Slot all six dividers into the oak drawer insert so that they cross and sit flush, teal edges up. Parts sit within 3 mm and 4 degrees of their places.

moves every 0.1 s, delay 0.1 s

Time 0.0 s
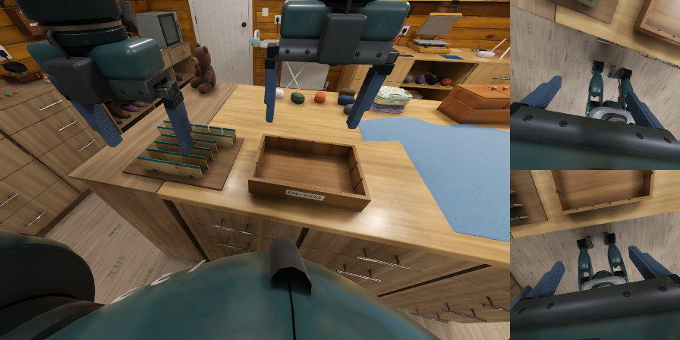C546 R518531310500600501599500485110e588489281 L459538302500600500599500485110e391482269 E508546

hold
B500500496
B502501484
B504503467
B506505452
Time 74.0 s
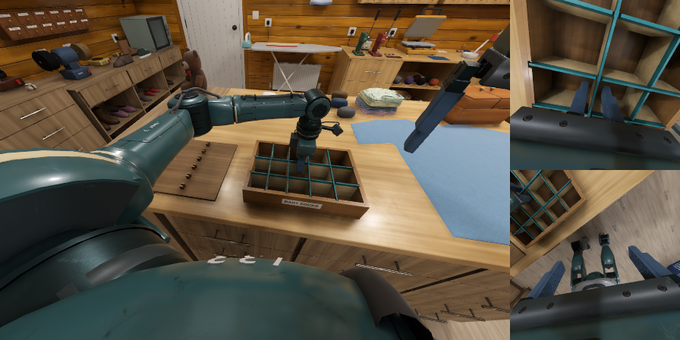C545 R561531287500600501585500447110e609493231 L534599356501600499485499401024e461545341 E532546

L499459496500500500536
L497457489
L497457483
L496464479
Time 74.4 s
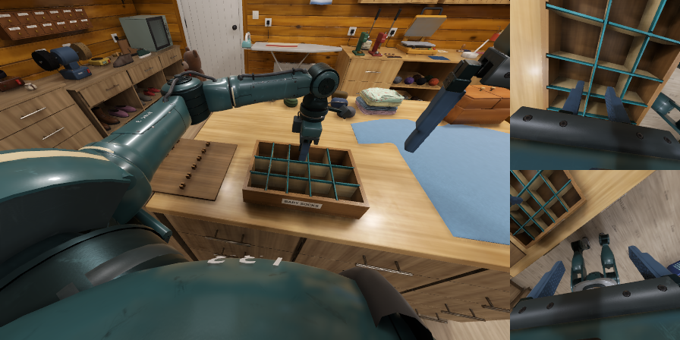C546 R561531287500600501585500447110e609493231 L534583353501600498485499401042e461536342 E532546

L496472480
L497481484
L498489490
L499496495500500500500
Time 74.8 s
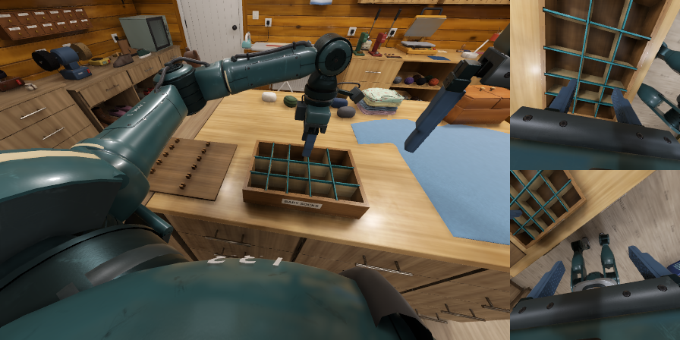C545 R561531287500600501585500447110e609493231 L533571346501600499485499401060e460531342 E532546

hold
hold
hold
hold
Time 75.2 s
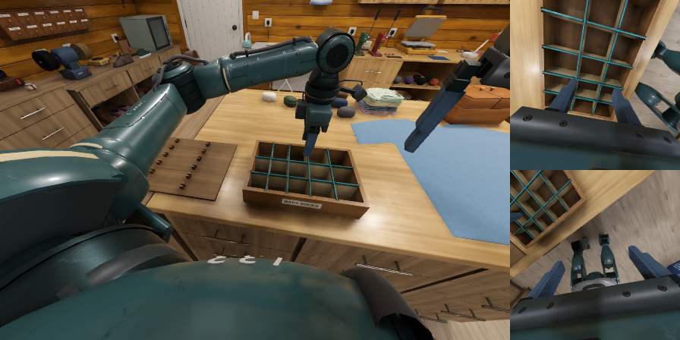C545 R561531287500600501585500447110e609493231 L532569345501600499485499401060e460531342 E532546

hold
hold
hold
hold
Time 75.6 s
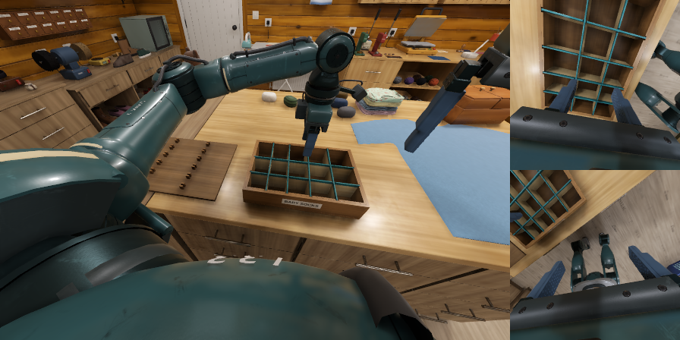C545 R561531287500600501585500447110e609493231 L532570345501600499485499401060e460531342 E532546

hold
hold
hold
hold
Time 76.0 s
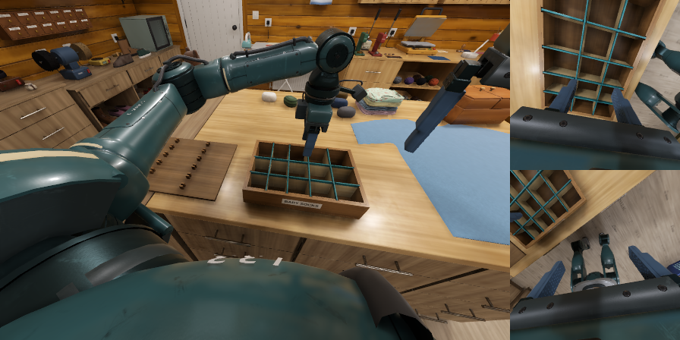C545 R561531287500600501585500447110e609493231 L532570345501600499485499401060e460531342 E532546

done
